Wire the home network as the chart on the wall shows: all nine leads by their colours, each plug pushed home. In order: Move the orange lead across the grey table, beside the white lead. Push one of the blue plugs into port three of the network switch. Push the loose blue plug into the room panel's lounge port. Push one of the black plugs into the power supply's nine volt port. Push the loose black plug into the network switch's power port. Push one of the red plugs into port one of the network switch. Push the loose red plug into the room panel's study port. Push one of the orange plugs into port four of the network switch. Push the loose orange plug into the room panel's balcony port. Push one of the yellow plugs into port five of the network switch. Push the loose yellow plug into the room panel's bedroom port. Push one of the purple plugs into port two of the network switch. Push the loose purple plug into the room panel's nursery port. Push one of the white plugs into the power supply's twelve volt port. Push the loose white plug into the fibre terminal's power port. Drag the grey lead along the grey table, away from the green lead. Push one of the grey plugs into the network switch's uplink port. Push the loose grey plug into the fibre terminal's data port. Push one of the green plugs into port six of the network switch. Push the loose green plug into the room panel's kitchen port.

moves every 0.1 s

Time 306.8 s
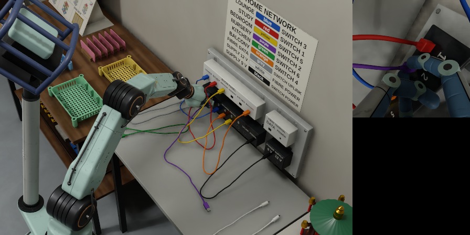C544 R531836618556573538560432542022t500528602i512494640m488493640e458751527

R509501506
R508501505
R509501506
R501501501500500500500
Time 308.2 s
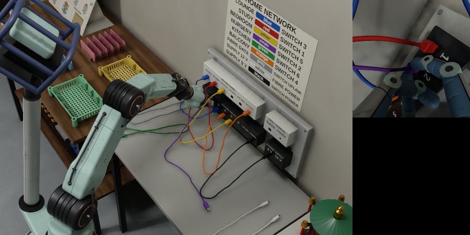C544 R530837617556573538560432542020t500528602i512501643m487500643e457750527

hold
hold
hold
hold
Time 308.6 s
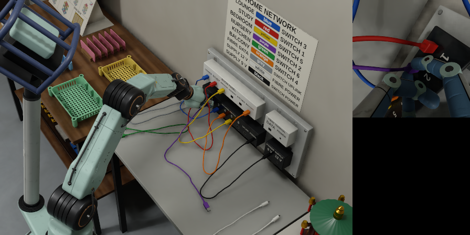C544 R530837617556573538560432542020t500528602i512501643m487501643e457750527

hold
Ri486498492m515499492
Ri510506498m490506498
hold
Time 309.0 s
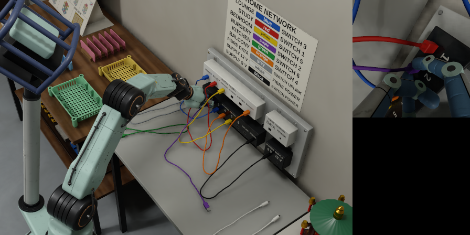C544 R530837617556573538560432542021t500528602i513502643m486501643e457750527

Ri511506498m489506498
Ri509506501m490506501
Ri501503504m499504504
Ri497502504m504503504
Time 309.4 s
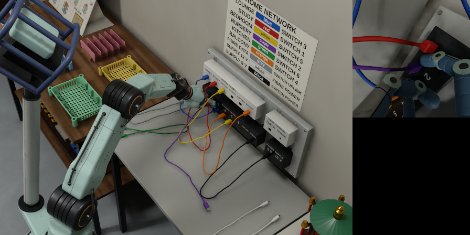C544 R530837617556573538560432542038t500528602i524510644m475509644e457750526

Ri495501504m506501504
Ri496500502m505500502
Ri497500501m503500501
hold
hold
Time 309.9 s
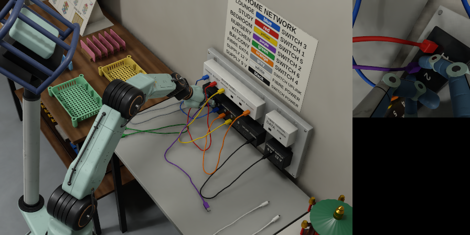C544 R530837616556573538560432542032t500528602i519510646m481510646e457750526

R493491498
R486480496
R480468492
R477460488500500500500
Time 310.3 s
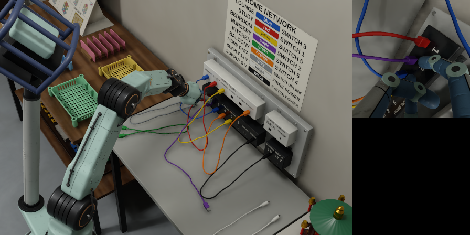C544 R524829615556573538560432542031t500528602i518510646m482510646e453745522

R476451484500501500500
R477448479500503500500
R477452472499507501500
R478460464499512502500
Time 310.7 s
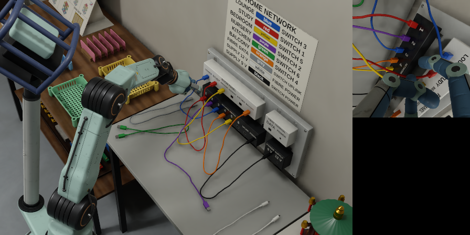C544 R514808605558573536562432539031t500528602i518510646m482510646e444734509

R481474454499520502500
R486487448498526503500
R492495447498529503500
R498499448499530503500
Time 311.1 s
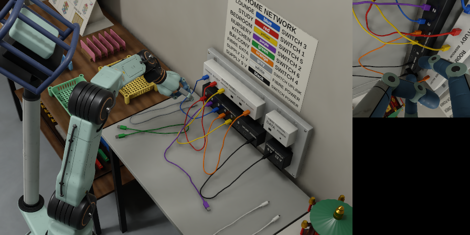C544 R507800583564576514574435516031t500528602i518510646m482510646e438728497

R503502450499530503500
R506504451499530504500
R509506451500531504500
R512508452500531503500
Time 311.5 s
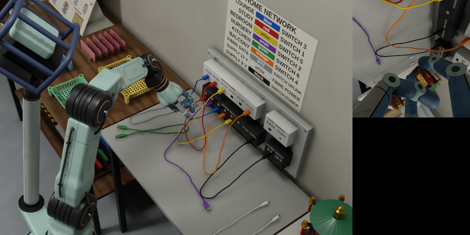C544 R509801561559579486577439481031t500528602i518510646m482510646e438727494

R514513453500531503500
R515518453501531503500
R516526452501530503500
R517533454501528502500
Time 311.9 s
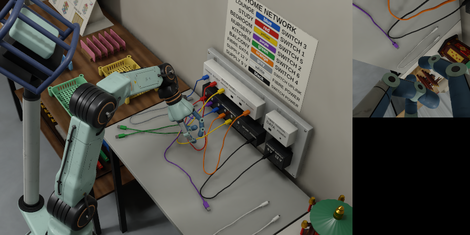C544 R515809539544582464564443448031t500528602i518510646m482510646e441728495

R516540459501525501500
R515546463502521501500
R513550468502517501500
R511553470501514501500
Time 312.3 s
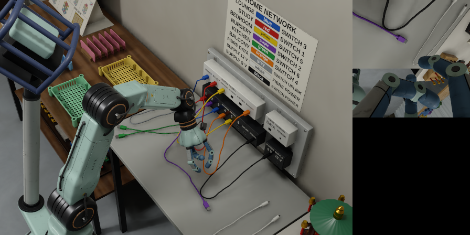C544 R521829522528584454544446428031t500528602i518510646m482510646e450732500

R509548476501510501500
R508542481501506500500
R505531488
R502522494500501500500
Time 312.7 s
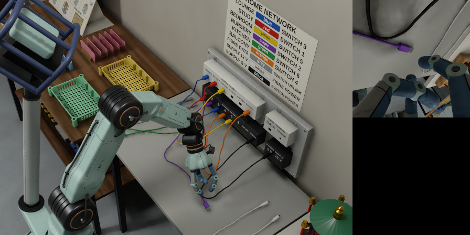C544 R524846514523585452537447424031t500528602i518510646m482510646e459738504

R500512498
hold
hold
hold
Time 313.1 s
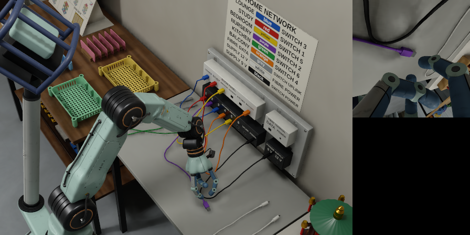C544 R524850513522585452536447423031t500529602i518510646m482510646e460739505

R500507500
R500515500500501500500
R499521500500502500500
R499522501
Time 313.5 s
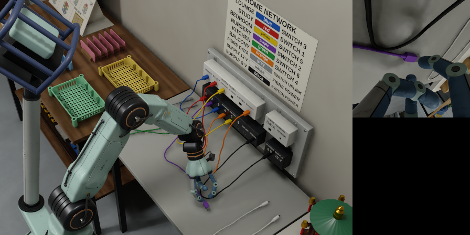C544 R524856514522585451535447423031t500528602i518510646m482510646e463741507

R499520500
R500514500
R500507500
hold
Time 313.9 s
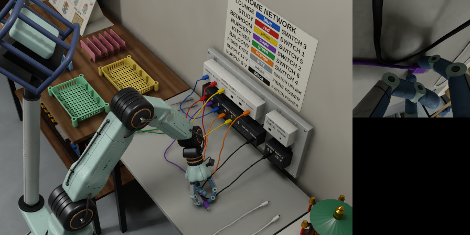C544 R524862514522585451535447423031t500528602i518510646m482510646e466744509

hold
hold
Ri491495500m509495500
Ri481489491m519489491
Ri480489490m520489490
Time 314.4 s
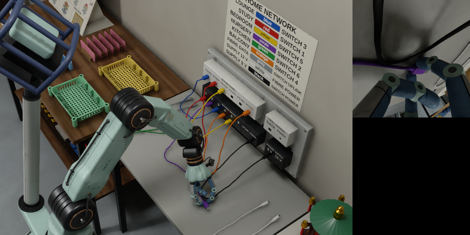C544 R524862514522585451535447423024t500528602i514508647m487507646e466744509

R500500500500501500500i479488486m522488486
Ri477491485m523492485
Ri477494485m524495485
Ri477496486
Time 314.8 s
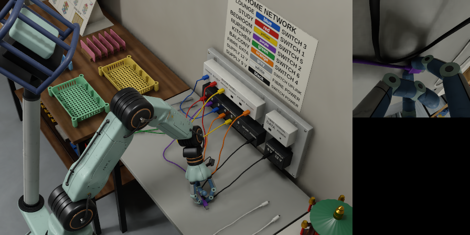C544 R524862513521585451534447422020t500528602i513502644m488501644e466744509

hold
Rm523497487
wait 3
R494492502501499500500
R488481506502497500500
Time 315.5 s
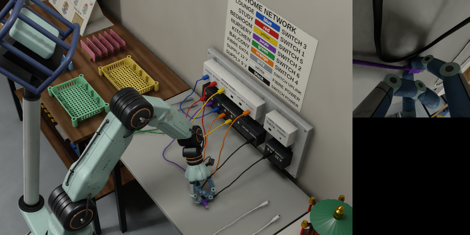C544 R523861514522585452535447422020t500528602i513501644m488501644e464743508

R482470511502492501500
R479462516501487501500
R479459522501482501500
R480458527501477501500
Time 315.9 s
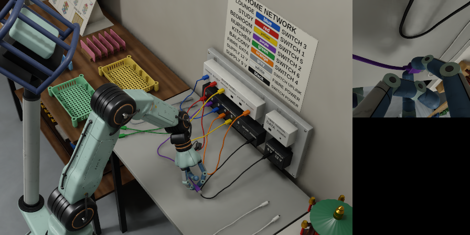C544 R515845521530586459549449429020t500528602i513501644m488501644e451733502

R482459530501474501500
R485461531501472501500
R489464532500471501500
R492466532500471501500
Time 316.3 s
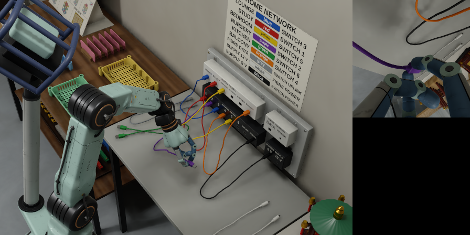C544 R508828535543587475574450455020t500528602i513501644m488501644e439727492

R495468533500471501500
R498470534500470500500
R502472535500471499500
R506474536500471499500
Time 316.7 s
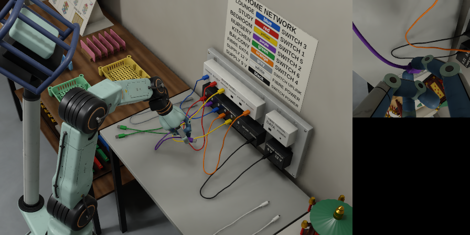C544 R508815550550587495586450492020t500528602i513501644m488501644e435725487

R512476538500470499500
R517479539500471499500
R524484539501473498500
R530488540501474498500
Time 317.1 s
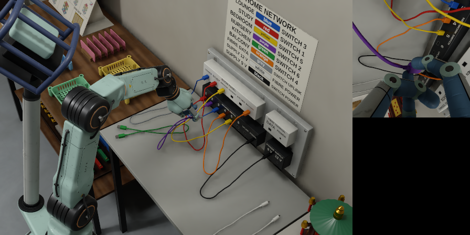C544 R515805568549586517581449528020t500528602i513501644m488501644e438726490

R536494538501478498500
R539500535501482498500
R540506530501488498500
R538509525501492499500
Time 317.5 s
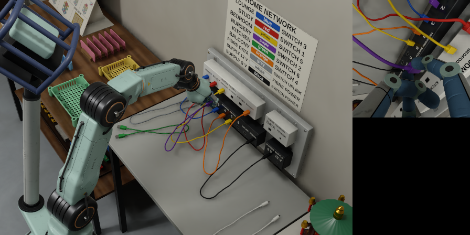C544 R531804584544585530569447549020t500528602i513501644m488501644e448732501

R530509518
R522508511501499499500
R510504505
R503501501
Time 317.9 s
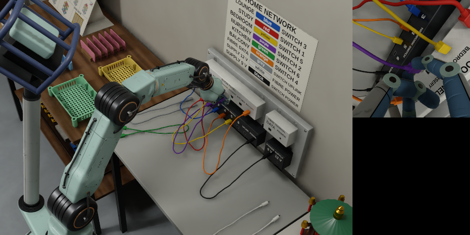C544 R541807590543584532567446551020t500528602i513501644m488501644e455738508

hold
hold
hold
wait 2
R502500501
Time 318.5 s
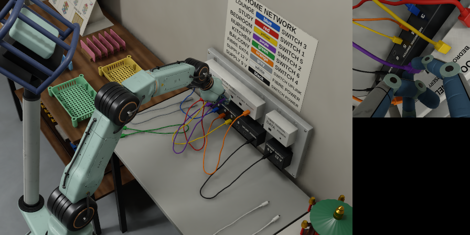C544 R541807589544584533567445550020t500528602i513501644m488501644e455738508

R504500502501499499500
R504500502
R504499502501500499500
R504499503500500499500
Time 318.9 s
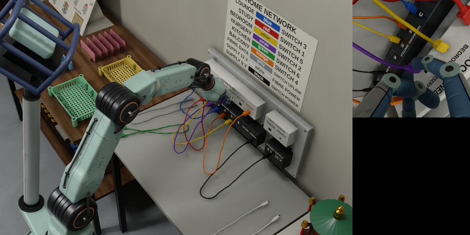C544 R542807590544583534566444550020t500528602i513501644m488501644e456738508

R504500503500500499500
R504501503
R504500503
R504500503501500499500
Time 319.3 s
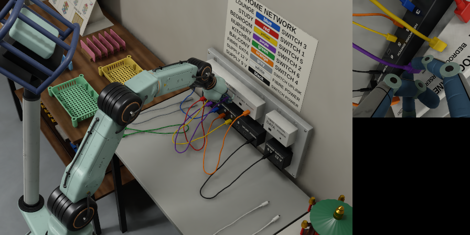C544 R544807592545583534565444550020t500528602i513501644m488500644e457739509

R504501503502500498500
R505501503
R505501503
R505501504500500499500
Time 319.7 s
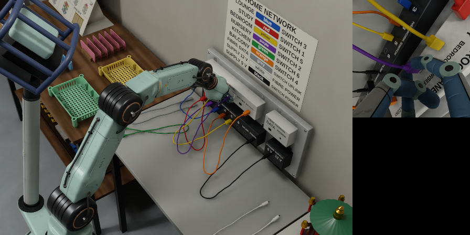C544 R546807593547581535565442549020t500528602i513499643m488498643e458740510

R505500504
R506501504
R507501505
R507501505
